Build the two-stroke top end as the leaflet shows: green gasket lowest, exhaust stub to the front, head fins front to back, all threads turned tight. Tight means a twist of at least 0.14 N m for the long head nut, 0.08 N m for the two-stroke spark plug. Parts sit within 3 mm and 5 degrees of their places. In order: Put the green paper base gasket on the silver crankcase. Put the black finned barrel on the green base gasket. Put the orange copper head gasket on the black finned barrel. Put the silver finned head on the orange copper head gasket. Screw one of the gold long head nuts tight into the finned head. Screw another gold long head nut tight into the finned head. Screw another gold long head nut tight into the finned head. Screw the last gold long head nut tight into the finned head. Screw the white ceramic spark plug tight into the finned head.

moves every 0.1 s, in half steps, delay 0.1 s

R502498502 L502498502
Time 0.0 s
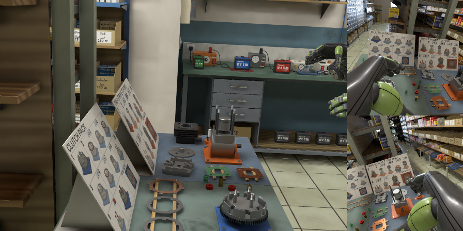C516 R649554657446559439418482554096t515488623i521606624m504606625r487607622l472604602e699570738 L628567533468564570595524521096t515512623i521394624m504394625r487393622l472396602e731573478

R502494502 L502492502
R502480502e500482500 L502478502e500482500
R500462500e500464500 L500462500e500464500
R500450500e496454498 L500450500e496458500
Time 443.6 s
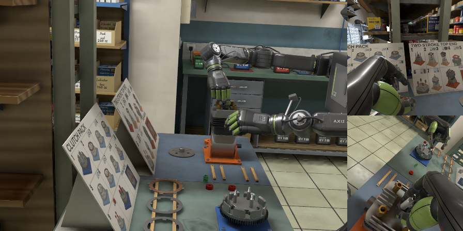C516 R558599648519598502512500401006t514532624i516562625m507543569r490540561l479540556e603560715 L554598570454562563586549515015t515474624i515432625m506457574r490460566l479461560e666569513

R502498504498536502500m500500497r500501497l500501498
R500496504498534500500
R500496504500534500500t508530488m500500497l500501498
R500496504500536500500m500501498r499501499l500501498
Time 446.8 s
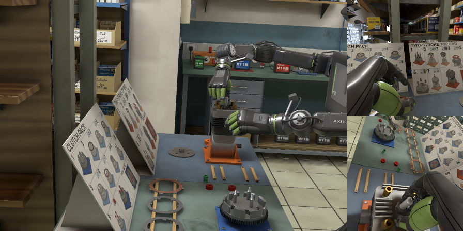C516 R558599648518598492458500409017t515524625i515569625m506543574r490540566l479539560e608555732 L554598570454563563586549515015t515474624i515432625m506457574r490460566l479461560e666569513

R504450500500484500500
R504446504500490500500
R502438516496500500500
R502436530492510498500e512472520
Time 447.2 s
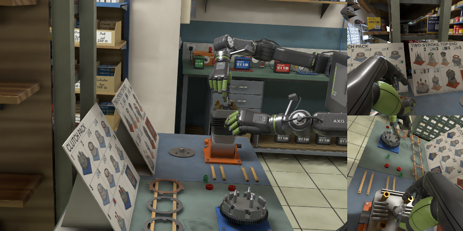C516 R558589648518598494468500405017t515524625i515569625m506543574r490540566l479539560e607552728 L554598570454562563586549515015t515474624i515432625m506457574r490460566l479461560e666569513

R502450552488520498500
R502468568484528496500
R502480574482532494500
R500482574482532494500
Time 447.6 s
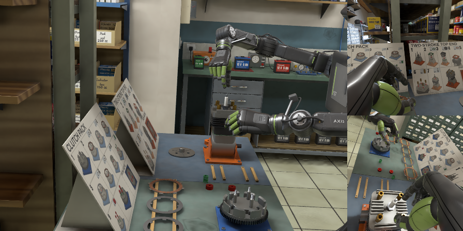C516 R558580655518597486458495409017t515524625i515569625m506543574r490540566l479539560e612549739 L554598570454562563586549515015t515474624i515432625m506457574r490460566l479461560e666569513

R500486574482530496500
R502490574482530498500
R504494576482530500500e558514566
R504500576482530500500e558516560
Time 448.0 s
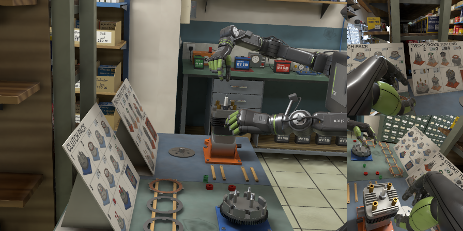C516 R558576672515593467435484425017t515524625i515569625m506543574r490540566l479539560e622553754 L554598570454562563586549515015t515474624i515432625m506457574r490460566l479461560e666569513

R504506574480532502500e560520556
R502514574480532502500e564522552
R502520572482530504500
R504528568484530506500
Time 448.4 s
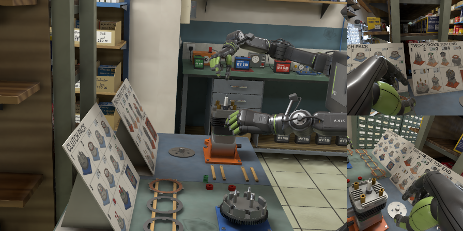C516 R558577688504587451420474446017t515524625i515569625m506543574r490540566l479539560e636557766 L555598571454563563586549515015t515474624i515432625m506457574r490460566l479461560e666569513

R504532566484530508500
R506536564484530508500
R506536564484530508500
R504536564482530508500
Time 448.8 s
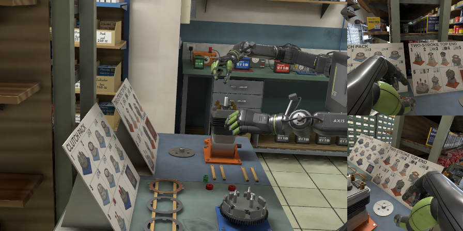C516 R558583700490581443413465466017t515524625i515569625m506543574r490540566l479539560e650562774 L555598571454563563586549515015t515474624i515432625m506457574r490460566l479461560e666569513

R504536564484530510500
R504536562484532510500
R506536562484532508500
R506536558484530508500
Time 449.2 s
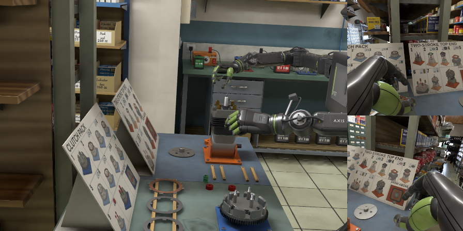C516 R558592715468571438411455495017t515524625i515569625m506543574r490540566l479539560e663565778 L555598571454563563586549515015t515474624i515432625m506457574r490460566l479461560e666569513

R504530550486524508500
R504522536490518506500
R502512522494510502500
hold
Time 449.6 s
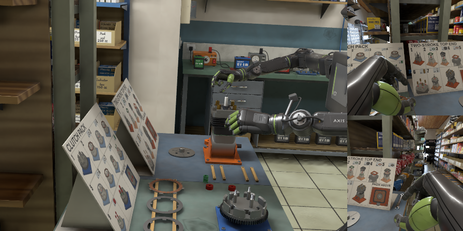C516 R558598726453563438414451516017t515524625i515569625m506543574r490540566l479539560e670566779 L555598571454563563586549515015t515474624i515432625m506457574r490460566l479461560e666570513

hold
hold
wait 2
R502496496
hold
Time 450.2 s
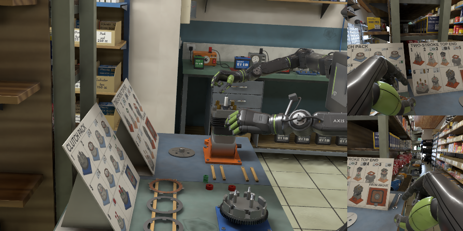C516 R558599727452562438414452517017t515524625i515569625m506543574r490540566l479539560e670566779 L554598571454563563586549515015t515474624i515432625m506457574r490460566l479461560e666570513

hold
hold
R502496490500498498500t501502500i500499500e492490500
R500492482500496498500e486480498
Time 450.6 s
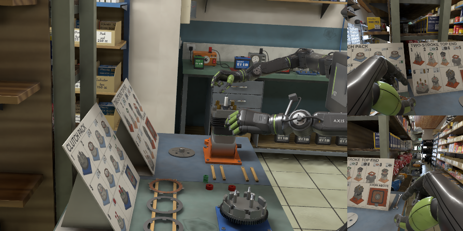C516 R558599726453562438414452517017t515524625i515569625m506543574r490540566l479539560e670566779 L555598571454563563586549515015t515474624i515432625m506457574r490460566l479461560e666570513

R498488478502496496500e482474498
R498488480502496496500e482472496 Le500502500
R500488480502496496500
R500488474500494494500
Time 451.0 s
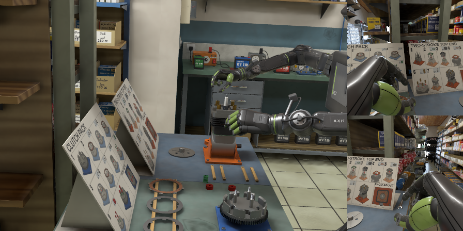C516 R557597722457564437412454514015t515526625i516569625m506543574r490540566l479539560e667562779 L555598571454563563586549515015t515474624i515432625m506457574r490460566l479461560e666570513

R496480456502490490500
R494472438504486486500
R492464426504484484500
R490464418502482482500e442436466
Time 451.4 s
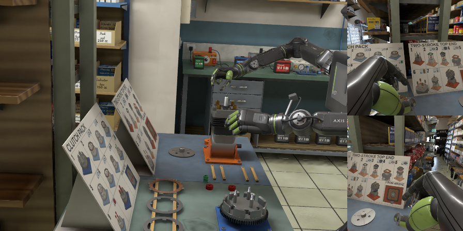C516 R556593711468568434408461505015t515526625i516569625m506543574r490540566l479539560e659552777 L555598571454563563586549515015t515474624i515432625m506457574r490460566l479461560e666569513

R490466414504482482500e438446460
R492468412504480482500e440464462
R490474412504480482500e438482462
R490484410504480482500e434496460
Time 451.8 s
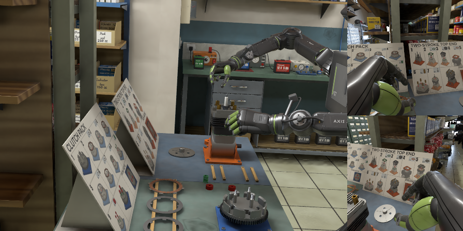C516 R554586692487573433404475491015t515526625i516569625m506543574r490540566l479539560e647541769 L554597571454563563586549515015t515474624i515432625m506457574r490460566l479461560e666570513

R490494408504480482500
R490502408504480484500
R490512410506480484500
R490520412506482484500
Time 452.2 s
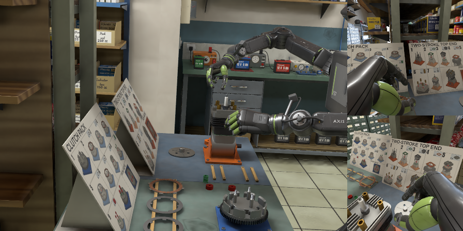C516 R552587673507576435404488475015t515526625i516569625m506543574r490540566l479539560e632540759 L554598571454563563586549515015t515474624i515432625m506457574r490460566l479461560e666570513

R494522424506484486500e442502436
R496518438504486488500
R498510464502492492500
R502504488
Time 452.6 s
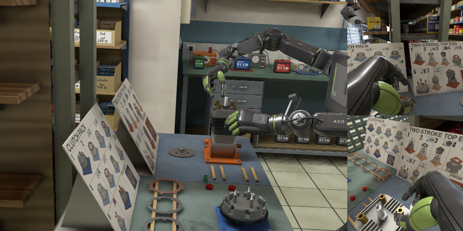C516 R551591657523577440407500464015t515526625i516569625m506543574r490540566l479539560e619541746 L554598570454563563586549515015t515474624i515432625m506457574r490460566l479461560e666570513

hold
R502496504500500502500
hold
R502504502500498500500
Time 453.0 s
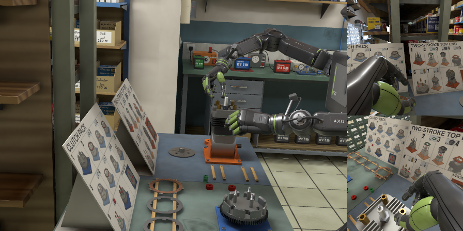C516 R550591657523577440407500464015t515526625i516569625m506543574r490540566l479539560e618542745 L555597571454563563586549515015t515474624i515432625m506457574r490460566l479461560e666570513

R504512502500496500500
R504516502
R504516504
R504514504
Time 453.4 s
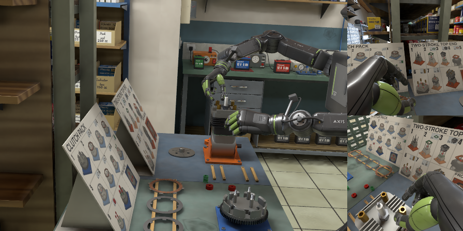C516 R551594656524577441408500462015t515526625i516569625m506543574r490540566l479539560e617544745 L554598570454563563586549515015t515474624i515432625m506457574r490460566l479461560e666570513

R504514502
R502508502
R502502502
hold
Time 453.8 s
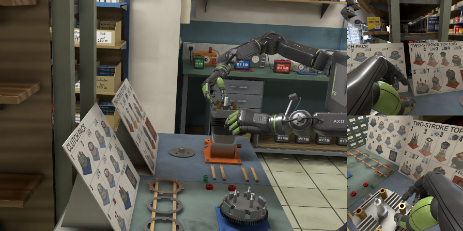C516 R551597657524577441408500462015t515526625i516569625m506543574r490540566l479539560e617545745 L554598570454562563586549515015t515474624i515432625m506457574r490460566l479461560e666570513

Rt500506500i500495500
hold
Rt500506500i500495500
Rt500506500i500495500
Rt499506500i500495500
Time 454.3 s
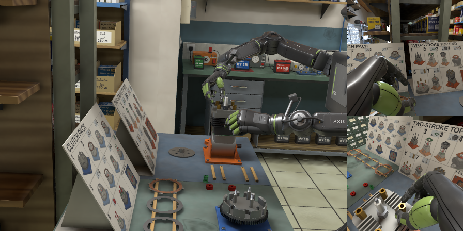C516 R551597656524577441408500462007t516532625i516564626m506543574r490540566l479539560e617545745 L554598570454563563586549515015t515474624i515432625m506457574r490460566l479461560e666570513

Rt499502500i500494500
Rt500500499i501494500
Rt501507498i501496499
Rt502525491i503480491m500500498r500501498l500501498
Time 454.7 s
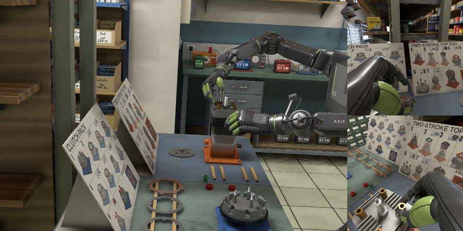C516 R551597657524577441407500462003t515533625i516559626m506543574r490540566l479539560e617545745 L554598570454563563586549515015t515474624i515432625m506457574r490460566l479461560e666570513

Rt505539481i507467481m500500497r500500497l501500497
Rt506545474i509461475m500500497r500500497l501501497
Rm500500497r500500497l501501497e498518504
Rm500500497r500500497e496538508
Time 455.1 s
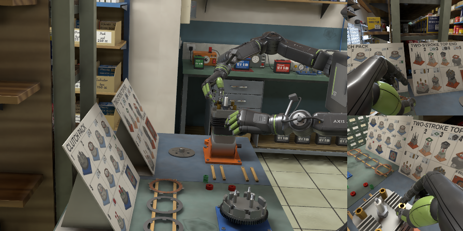C516 R551597656524577441408500462000t515537625i516557625m506544571r490540563l479540556e617545745 L554598570454562563586549515015t515474624i515432625m506457574r490460566l479461560e666570513

Rt506543475i509461475m500500497r500500497l500500498e498542510
Rm500500497r500500497l500500498e496544506
Re498546506
R502498502m500500497r500501498l500501498e496552504
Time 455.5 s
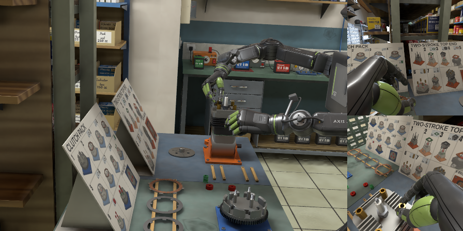C516 R551597656524577441408500462000t515537625i516557625m506544568r490540559l479540554e617553747 L554598570454563563586549515015t515474624i515432625m506457574r490460566l479461560e666570513

Re494554500
Rm500500497r499501498l500501498e498552498
R502500502e496550494
Re498554492
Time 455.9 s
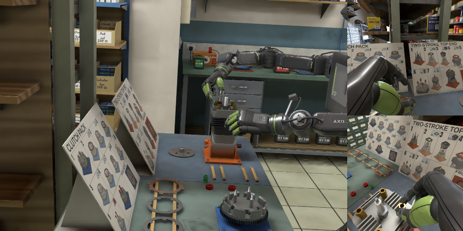C516 R551597656524577441407500462000t515537624i516558625m506544564r490541557l478541551e617564748 L554598570454562563586549515015t515474624i515432625m506457574r490460566l479461560e666570513

Rm500501498r500502499e498552490
Re498552486
R502500502500500500500e498550484
R502500502500506500500e502538490
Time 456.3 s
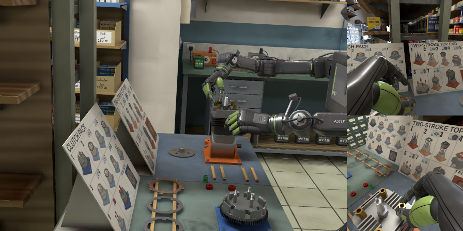C516 R551597656524577441407499462000t515537624i516558625m507545562r490543556l478541551e617575746 L555598570454563563586549515015t515474624i515432625m506457574r490460566l479461560e666570513

R504500502500514500500e504518500
R504500502500516500500
R502500504500516500500
R502500504500516500500
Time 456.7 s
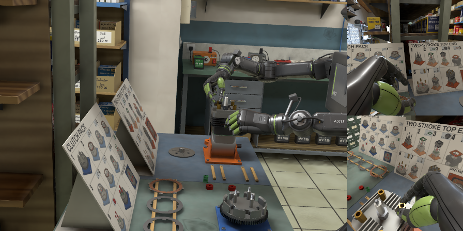C516 R551597656518577439404500471000t514537624i516558625m507545562r490543556l478541551e618580746 L555598570454562563586549515015t515474624i515432625m506457574r490460566l479461560e666570513

R502500504500516500500
R502500504500518500500
R502500504500518500500
R502502504502516500500
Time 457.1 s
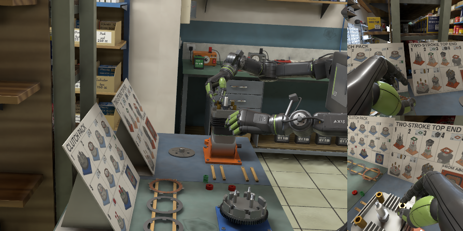C516 R551597656511577437401500483000t513537624i516558625m507545562r490543556l478541551e619579748 L555598570454562563586549515015t515474624i515432625m506457574r490460566l479461560e666570513

R502502504502516500500
R502502504500518500500t510542476i509460474
R502502504500518502500
R502502504500518502500
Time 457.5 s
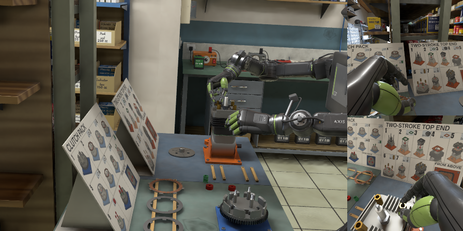C516 R552597656503577436400500495000t512538624i516558626m507545562r490543556l478541551e619579748 L555598570454562563586549515015t515474624i515432625m506457574r490460566l479461560e666570513

R500502506500518500500
R500502506500518500500
R500502506500516500500t513541476
R500502506
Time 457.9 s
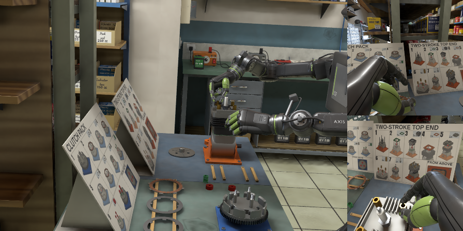C516 R552596656496577436400500507000t510538624i516558626m507545562r490543556l478541551e619580748 L555598570454562563586549515015t515474624i515432625m506457574r490460566l479461560e666570513

hold
hold
R502498502500500500500
Rt515540477
hold
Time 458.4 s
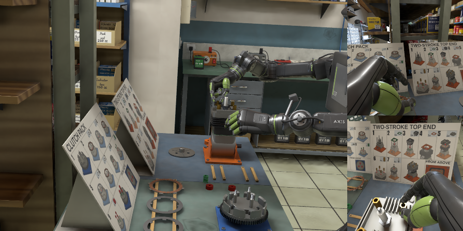C516 R552596656495577436400500508000t510539623i517559626m507545562r490543556l478541551e619580748 L555598570454562563586549515015t515474624i515432625m506457574r490460566l479461560e666570513

R500498504
R502498502500500500500
hold
hold
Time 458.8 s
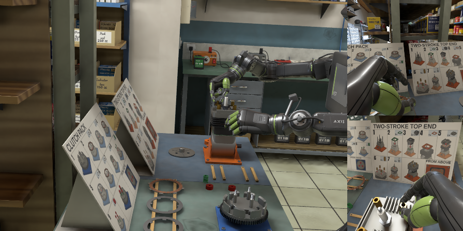C516 R552596656496577436400501508000t511540623i516560626m507545562r490543556l478541551e619580748 L554598570454562563586549515015t515474624i515432625m506457574r490460566l479461560e666570513

Rt516539477i509459474
R502498502500500500500
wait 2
Rt517539477
hold
Rt510521491i504477490
Rt499500500i500499500
Rt500498500i501502500
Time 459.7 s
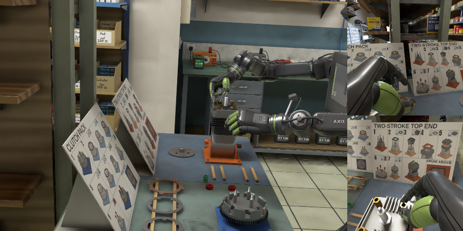C516 R552596656496577436400501507000t510539623i515560626m507545562r490543556l478541551e619579748 L554598570454562563586549515015t515474624i515432625m506457574r490460566l479461560e666570513

Rt501496500i501504500
Rt503488500i500509499m500500502r500499502l500499501
Rt504487500i499509499m500499507r500497503l501497503
Rt503492501i499503500m500499508r500498506l500498505
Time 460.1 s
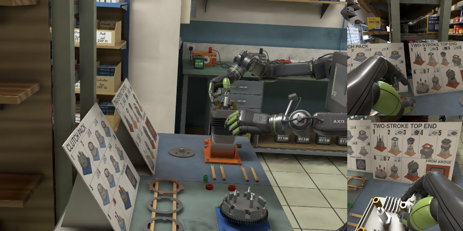C516 R552597656496577436400501508011t512530623i516567626m507545564r490542557l478541552e619580748 L554598570454563563586549515015t515474624i515432625m506457574r490460566l479461560e666570513

Rt502498501m500499507r500499504
Rm500500505l500500502
Rm500500503r500500502l501500502
Rt501500500
Rm500500501r500500502l501500502
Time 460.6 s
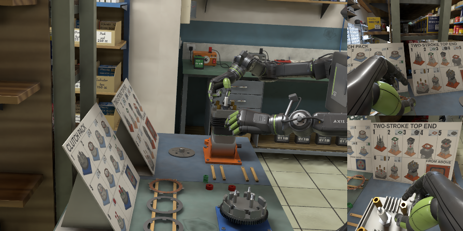C516 R552597656496577436400501508015t514526624i515569626m507544573r490540563l479539557e619580748 L554598570454562563586549515015t515474624i515432625m506457574r490460566l479461560e666570513

Rr500500502l500500502
Rr500500502
Rr500500502l500500501
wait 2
R504498504500504504500
hold
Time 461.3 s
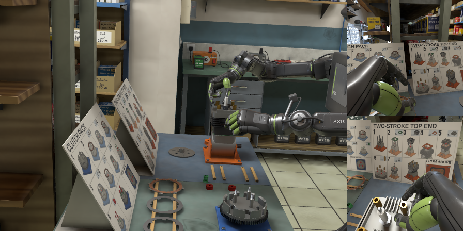C516 R552596656495577436400501508015t515526624i515569626m507544574r490540566l479539559e619580748 L554598570454563563586549515015t515474624i515432625m506457574r490460566l479461560e666570513

R502498504
hold
hold
R500476508
R498460516500500502500
